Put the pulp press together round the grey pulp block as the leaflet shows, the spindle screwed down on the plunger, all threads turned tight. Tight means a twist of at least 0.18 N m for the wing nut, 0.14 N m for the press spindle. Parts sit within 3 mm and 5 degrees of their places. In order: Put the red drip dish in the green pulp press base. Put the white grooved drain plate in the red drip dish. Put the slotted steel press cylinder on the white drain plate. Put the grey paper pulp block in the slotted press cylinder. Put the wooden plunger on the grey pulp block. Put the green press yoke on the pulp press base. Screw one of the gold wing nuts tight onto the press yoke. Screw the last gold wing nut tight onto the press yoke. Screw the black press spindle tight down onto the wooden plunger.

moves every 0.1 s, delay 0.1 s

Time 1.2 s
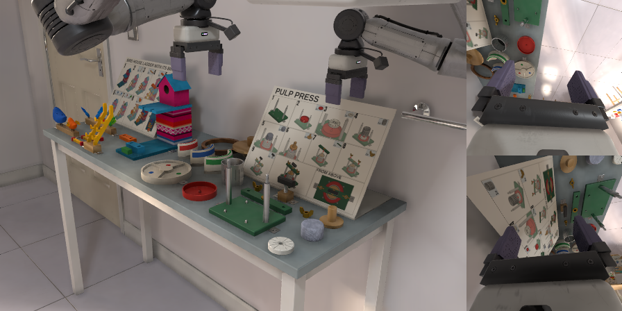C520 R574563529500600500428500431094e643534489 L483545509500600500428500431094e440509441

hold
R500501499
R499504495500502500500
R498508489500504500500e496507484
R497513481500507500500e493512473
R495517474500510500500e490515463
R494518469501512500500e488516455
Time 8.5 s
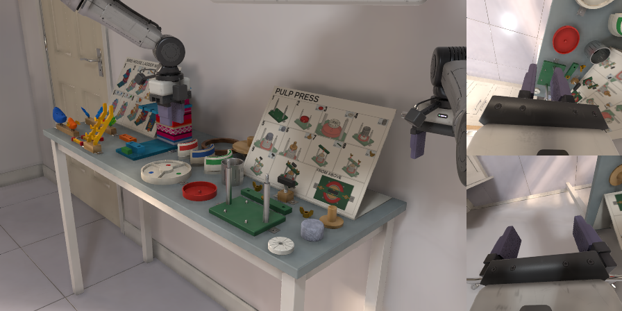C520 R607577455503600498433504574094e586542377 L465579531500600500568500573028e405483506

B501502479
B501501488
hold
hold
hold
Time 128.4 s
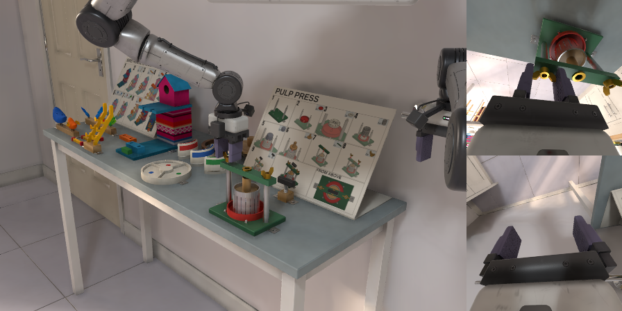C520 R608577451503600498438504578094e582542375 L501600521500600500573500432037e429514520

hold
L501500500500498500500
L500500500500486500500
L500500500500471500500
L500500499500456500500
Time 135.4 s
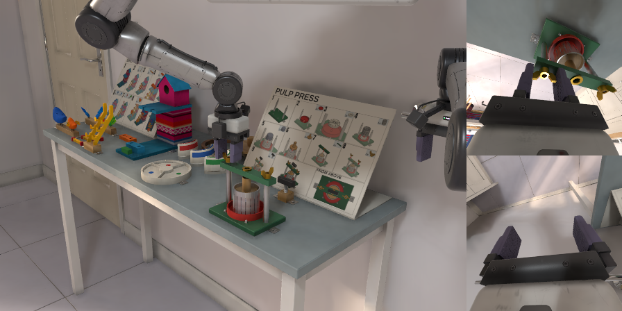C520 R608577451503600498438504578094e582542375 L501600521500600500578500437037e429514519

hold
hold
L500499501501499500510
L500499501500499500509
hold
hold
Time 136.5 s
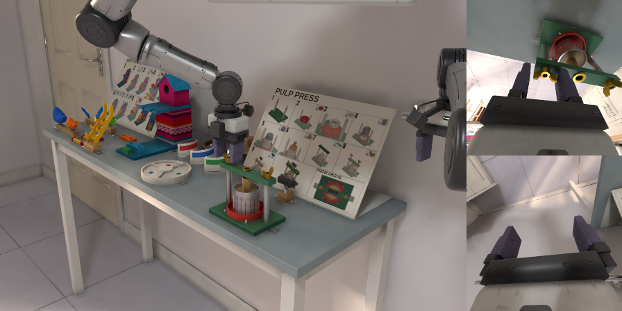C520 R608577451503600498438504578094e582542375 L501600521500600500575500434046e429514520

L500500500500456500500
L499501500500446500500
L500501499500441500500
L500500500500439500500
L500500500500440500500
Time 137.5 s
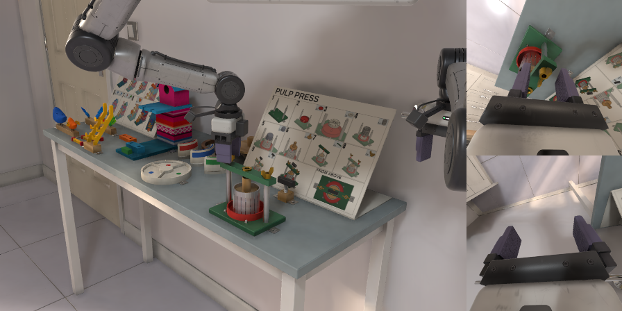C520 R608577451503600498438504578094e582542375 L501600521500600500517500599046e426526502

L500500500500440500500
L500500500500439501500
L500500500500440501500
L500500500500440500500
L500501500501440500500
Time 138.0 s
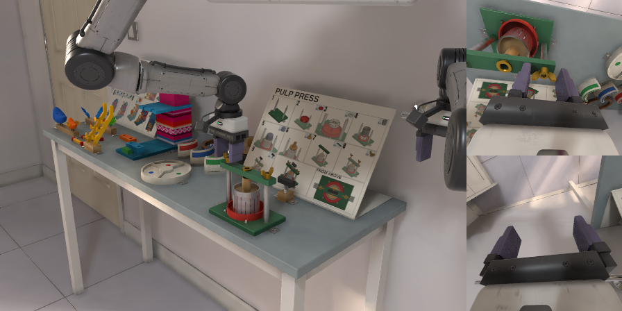C520 R608577451503600498438504578094e582542375 L501600521500600499426500567046e428533492

L500500499500440500500
L501500499500440500500
L500500500500440500500e516518468
L500501500500440500500
L500500500500440501500
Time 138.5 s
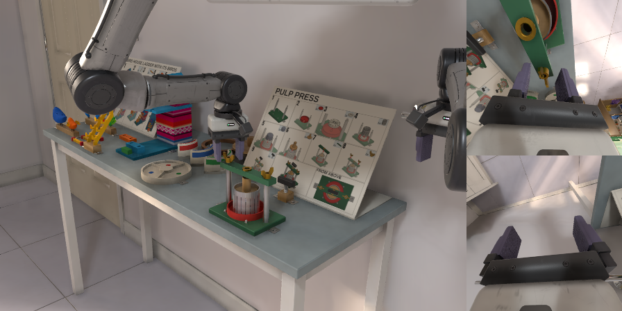C520 R608577451503600498438504578094e582543375 L501600521501600499407501463046e434542475

L501500500500440501500
L501500500501439500500
L500500500501440500500e538514464
L500500500500441501500
L501500501500440501500e548511470
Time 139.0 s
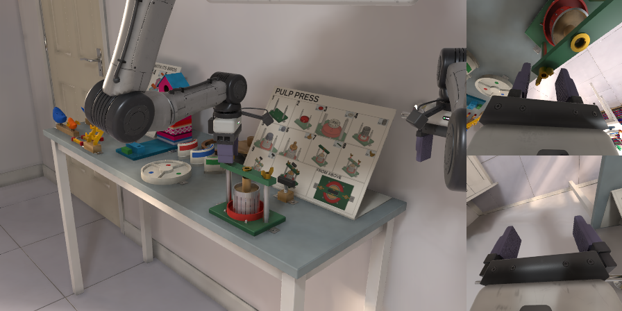C520 R607577451503600498438504578094e582542375 L500600521500600500502500400046e456553453

L501500500500441500500
L501500500501450500500e544505479
L501500500501462501482e540502484
L500500501500480501500
L501500500500493500500
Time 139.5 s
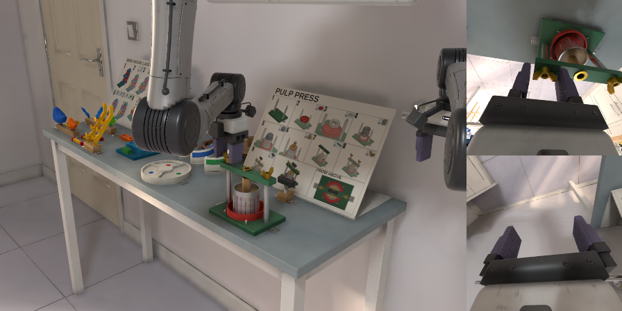C520 R608577451504600498438504578094e582542375 L501600521500600500573500431042e477555443

hold
hold
hold
L500499501500503500500
L500499501500515500500
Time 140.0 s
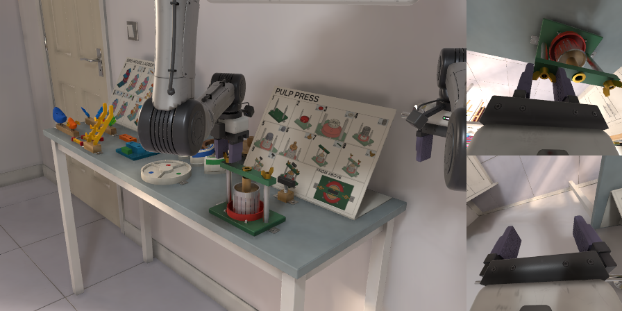C520 R608577451503600498438504578094e582542375 L501600521500600500573500432037e478555443

L500499501501529500500
L500499501501544500500
L500499501500555500500e452495524
L500499501500560500500
L500499500501560500500e451488533
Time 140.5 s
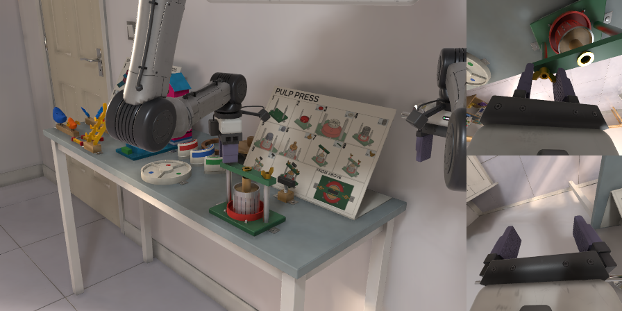C520 R607577451503600498438504578094e582542375 L501600521500600500511500401037e463554449

L500499500501561500500
L500499500500561500500
L500499500500561500500
L500499500500560500500
L500499500500560500500
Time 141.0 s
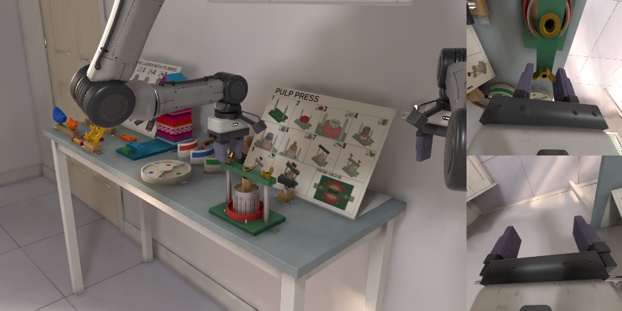C520 R608577451503600498438504578094e582542375 L501600521500600500416500446037e440547467

L500499499500561500500e477479539
L500499499500561500500
L499499499500561500500
L499499499500560500500
L499499499500560500500
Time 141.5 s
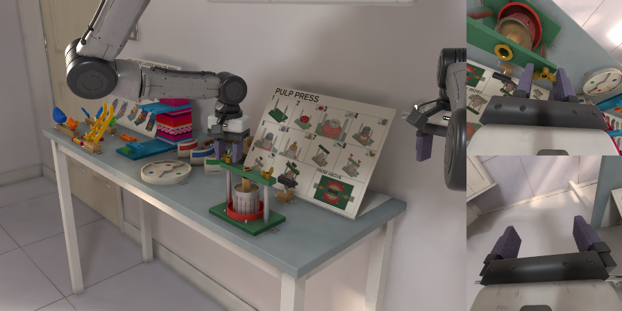C520 R608577451503600498438504578094e582542375 L501600521500600500414500551037e429537486

L499499499500561500500
L499499500500562500500
L499499500500561501500
L498499500500560501500
L498499500500561500500
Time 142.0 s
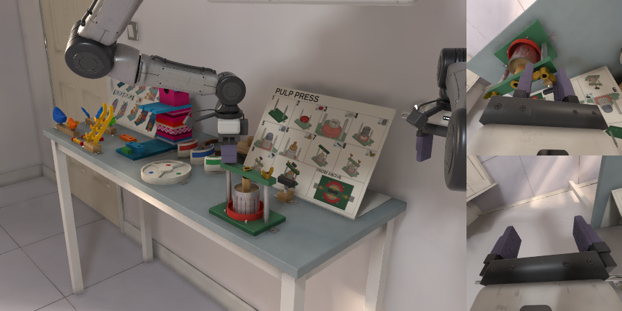C520 R608577451504600498438504578094e582542375 L501600521500600500508500600037e426528500

L498499500500561500500
L499499500500561501500
L499499501500561501500
L499499501500561500500
L499499501500561500500
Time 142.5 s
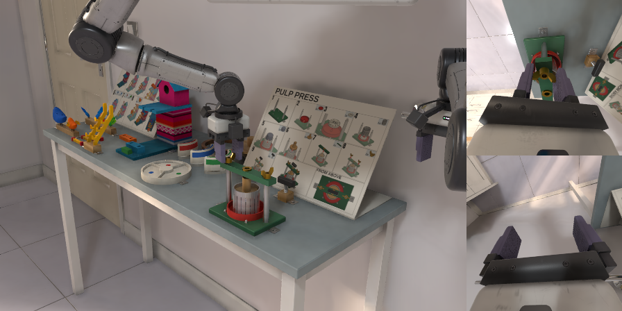C520 R608577451503600498438504578094e582542375 L501600521500600500593500537037e427521510

L499499501500561500500
L499499501500559500500
L499499501500550500500
L499499501500538500500
L499499501500522500500
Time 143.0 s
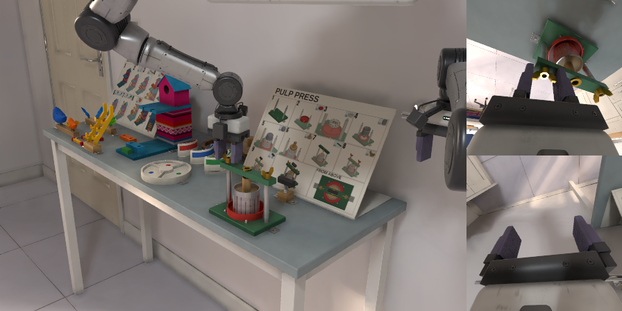C520 R608577451503600498438504578094e582542375 L501600521500600500578500437037e429515519

hold
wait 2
L500499501500500500510
L500499501500500500509
hold
hold
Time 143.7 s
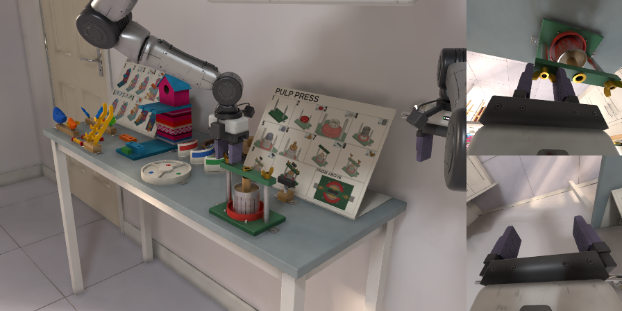C520 R608577451503600498438504578094e582542375 L501600521500600500573500432039e429514520

hold
hold
L500500500500492500500
L500500500500479500500
L500500499500464500500
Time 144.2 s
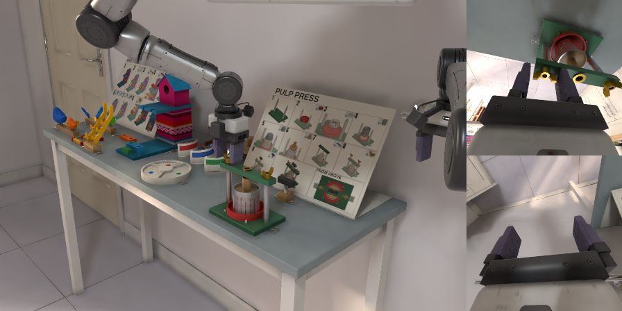C520 R608577451503600498438504578094e582542375 L501600521500600500576500435046e429514519

L500500499500450500500
L500500500500443500500
L500501500500440500500
L500500500501439500500
L500500500500440501500
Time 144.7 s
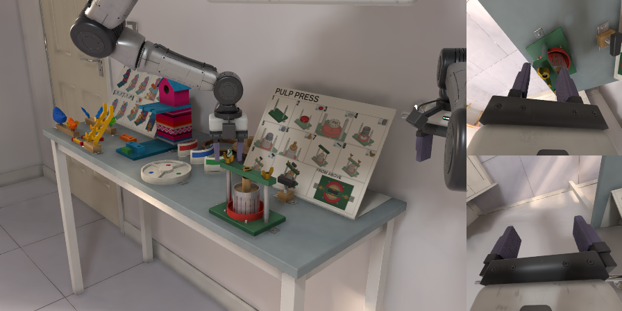C520 R608577451503600498438504578094e582542375 L501600521500600500598500518046e427519512

L500500500500439500500
L500500500500440500500
L500500499500440500500
L500500500500440500500
L501501500500440500500
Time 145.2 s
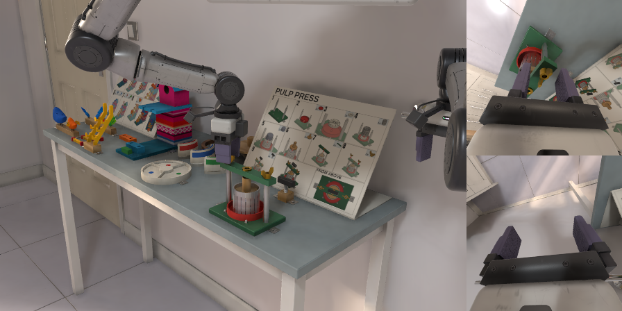C520 R608577451503600498438504578094e582542375 L501600521500600500527500596046e426526503

L500500500500440500500
L500500500500440501500
L500500500500440501500
L501500500500439500500
L500500500501440500500
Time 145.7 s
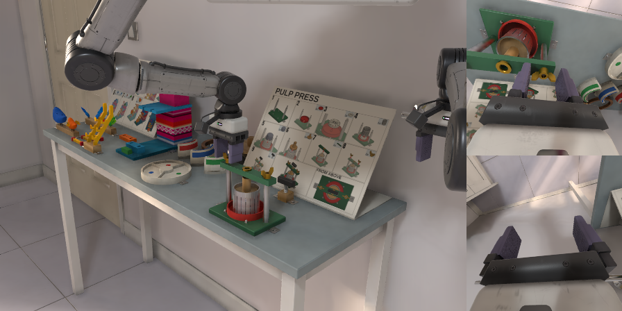C520 R608577451503600498438504578094e582543375 L501600521500600499419500559046e429536487

L500500500501440500500
L501500500500440500500
L501501500500440500500
L500501500500440500500
L500500499500440500500e527517464
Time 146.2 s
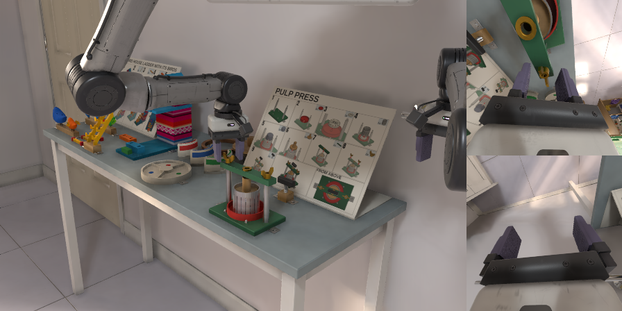C520 R608577451503600498438504578094e582542375 L501600522501600500407500463046e436544472

L500500500500440501500
L500500500500440501500
L501500500500440500500e542514465
L501500500501440500500
L501500501501440501500e549509471
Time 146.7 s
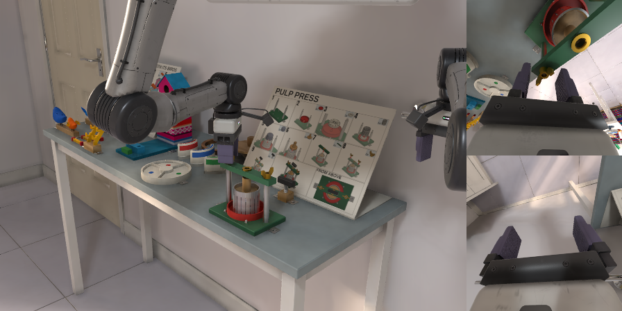C520 R608577451503600498438504578094e582542375 L501600521501600499492499400046e455553454

L501500500500446501500
L500500500500457500500
L500500500500471500481e535501487
L501500500500486501500
L501499501
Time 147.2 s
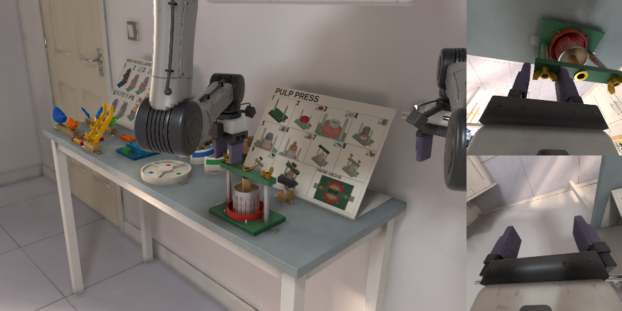C520 R608577451503600498438504578094e582542375 L500600521501600500571499430046e478555442

hold
hold
hold
L500500501501508500500
L500500501501521500500
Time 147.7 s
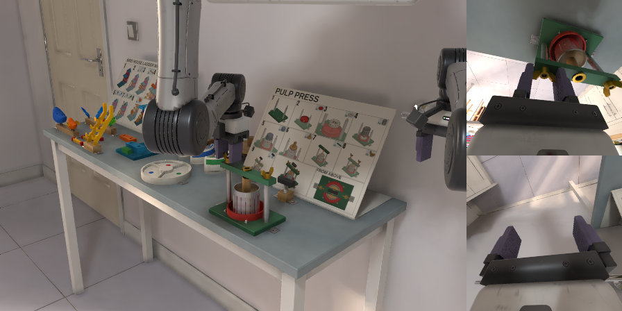C520 R608577451503600498438504578094e582542375 L501600521500600500573500432037e480555442

L500500501500536500500
L500500501500549500500e454496519
L500500501500556500500
L500500501500559500500e448491530
L501500500500559500500
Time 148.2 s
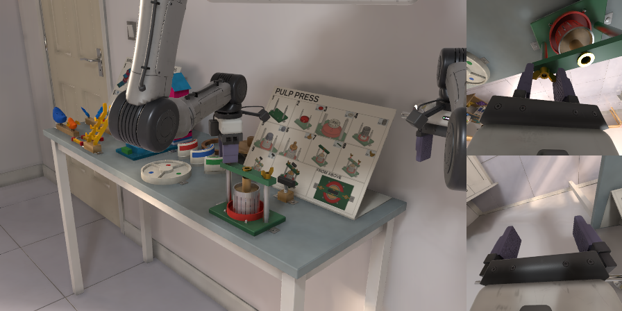C520 R607577451503600498438504578094e582542375 L501600521500600500513500401037e462554450

L501500500500560500500
L500500500500560499500
L500500500500559499500e465482538
L500500500500558500500
L500500499500559500500
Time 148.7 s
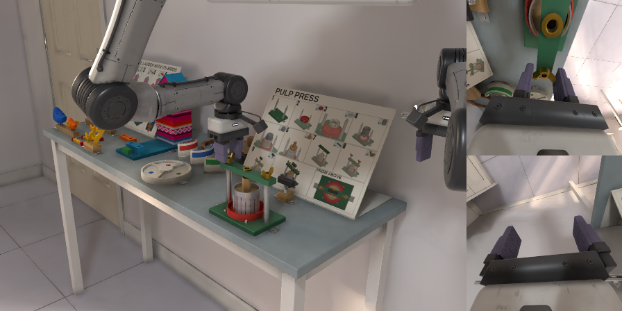C520 R608577451503600498438504578094e582543375 L501600521500600500418500443037e440547467

L500500499500559500500
L500500499500559500500
L499500499500558500500
L499500499500559500500
L499500499500559500500
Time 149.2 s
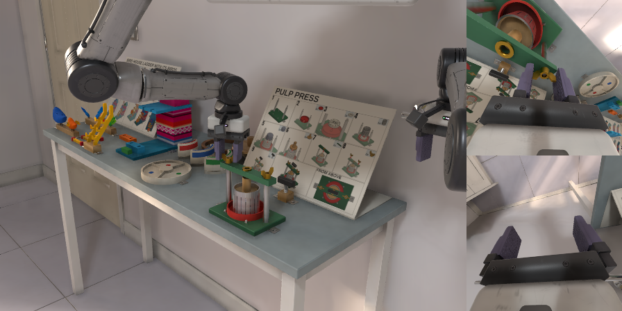C520 R608577451503600498438504578094e582543375 L501600521500600500416500555037e429535489

L499500499500559500500
L499500499500559500500
L498500500500558500500
L498500500500559501500
L498500500500560501500
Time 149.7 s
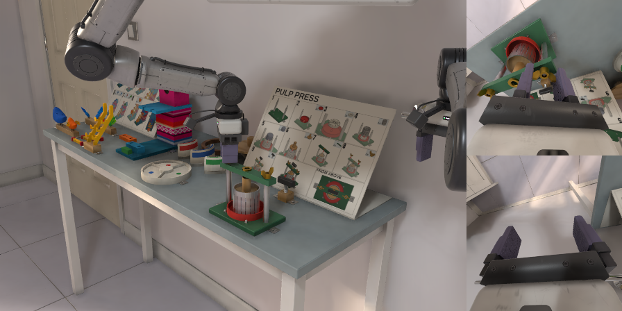C520 R608577451504600498438504578094e582543375 L501600521500600500509500600037e426527501

L498500500500559501500
L498500500500558500500
L498500501500559500500
L499500501500559500500
L499500501501559500500
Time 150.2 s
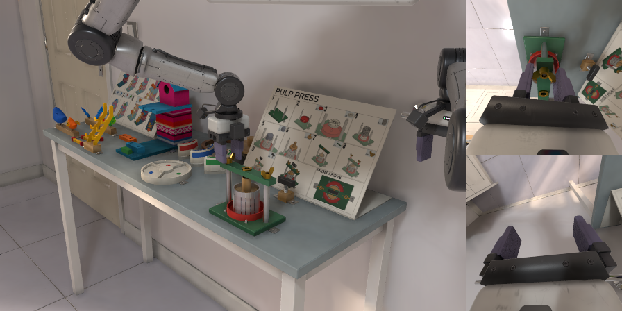C520 R608577451504600498438504578094e582543375 L501601521500600500592500538037e427520511

L499500501501559500500
L499500501501554500500
L499500501500544500500
L499500501500534500500
L500500501500527500500
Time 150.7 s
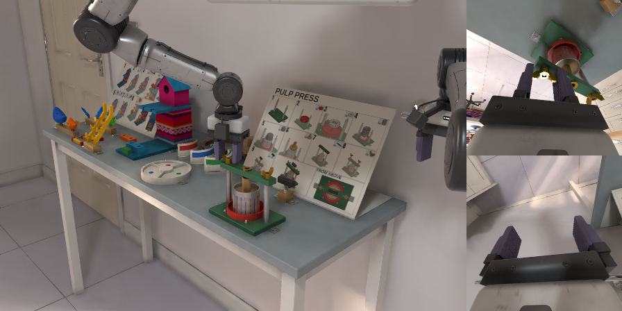C520 R608577451503600498438504578094e582543375 L501601521500600500588500453037e428516517

L500500501500524500500
L500500501500524500500
L500500501500524500500
L500500501500524500500
L500500501500524500500
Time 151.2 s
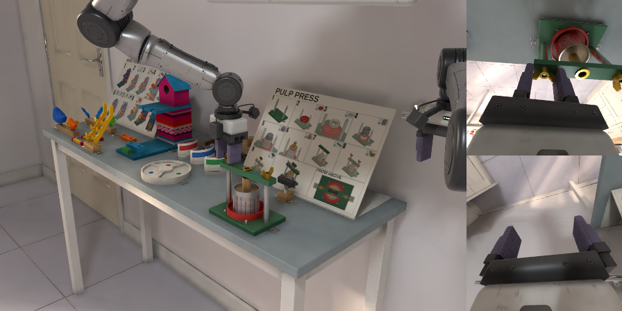C520 R608577451503600498438504578094e582543375 L501601521500600500558500419037e430514521

L500500501500524500500
L500500501500520500500
hold
hold
hold
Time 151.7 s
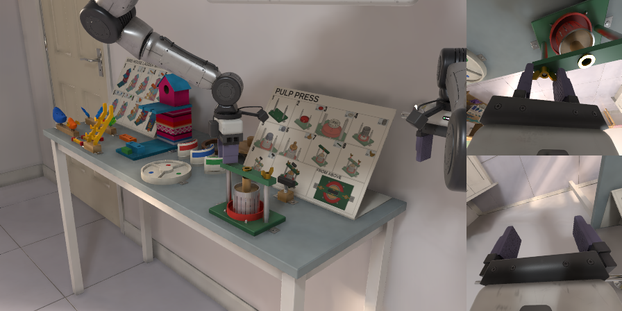C520 R608577451503600498438504578094e582543375 L500601521500600500528500404037e431512523

L501500501501501500510
L501500501501501500509
hold
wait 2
L500500500500501500500
L500500499
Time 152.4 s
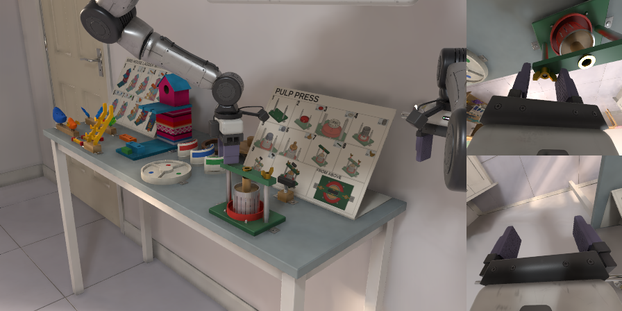C520 R608577451503600498438504578094e582543375 L501601521500600500527500404046e431512523

hold
hold
L500494500
L500487500500498500500
L500482501500489500500
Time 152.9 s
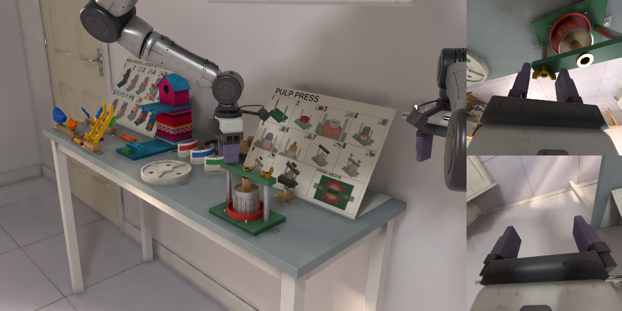C520 R608577451503600498438504578094e582543375 L501599521500600500527500404046e431511524

L500481500500479500500
L505483501500470500500
L510486503500465500500
L514493505500460500500
L516500506500456500526
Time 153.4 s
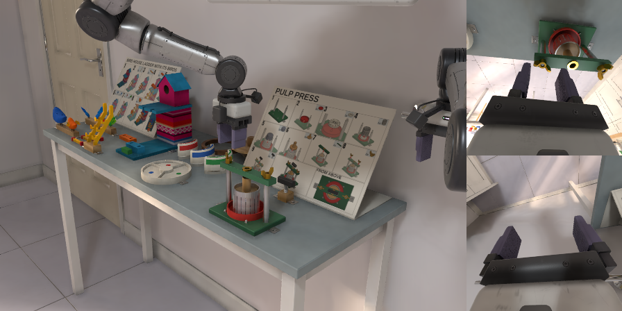C520 R608577451503600498438504578094e582543375 L504590522500600500568500427046e429510522

L519504506500452500500
L522506507500451500500
L524508508500451500500
L525510508501451500500
L526511509501450500500
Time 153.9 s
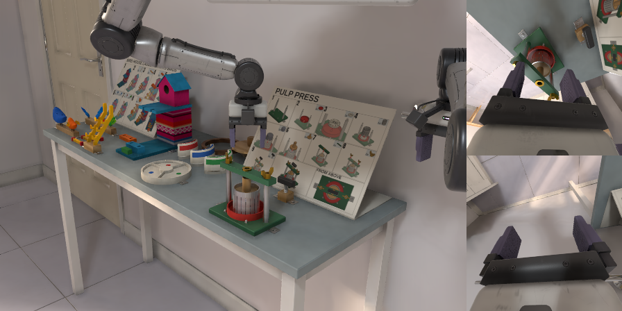C520 R608577451503600498438504578094e582543375 L514593526500600500600500507069e436521520

L527511509500450500500
L527510509500451500500
L527510508500451500500
L525511508501451500500
L523512508501451500500
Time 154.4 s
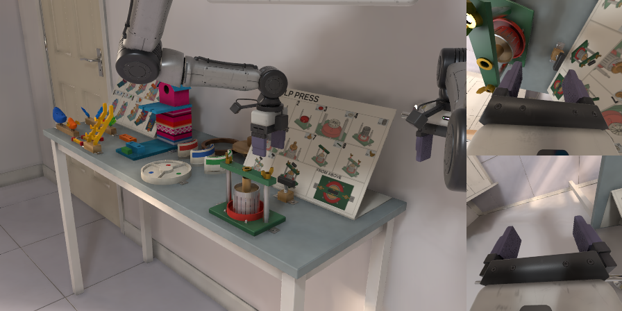C520 R608577451504600498438504578094e582543375 L528599531500600499556501583072e449534514

L521513507500450500500
L519513506500451500500
L516516506501452500500
L514520505501454500500
L510520503500460500500
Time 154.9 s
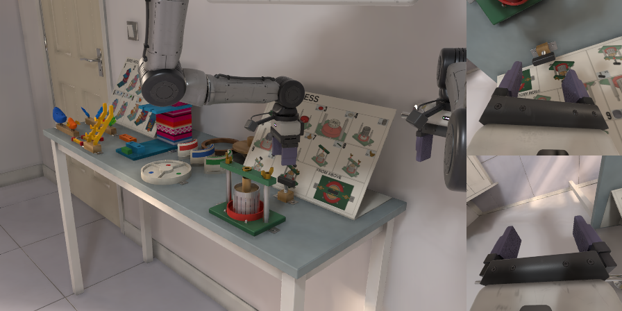C520 R608577451504600498438504578094e582543375 L538607535500600500470500595072e463545505

L506517501500468500500
L502512501501478500500
L500508500501487500500
L500503501500494500500
L500501500
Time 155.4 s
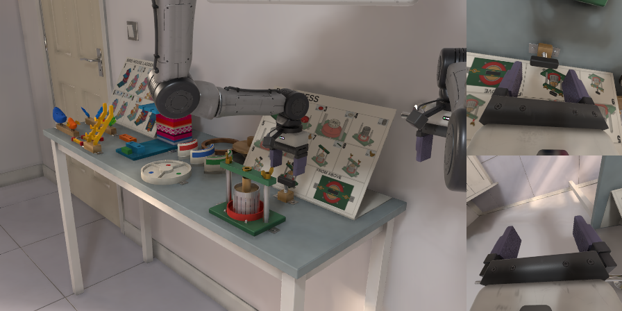C520 R608577451503600498438504578094e582543375 L541614536500600500431500573072e471550497

hold
hold
L500505500
L500510500
L500517499
L499520499
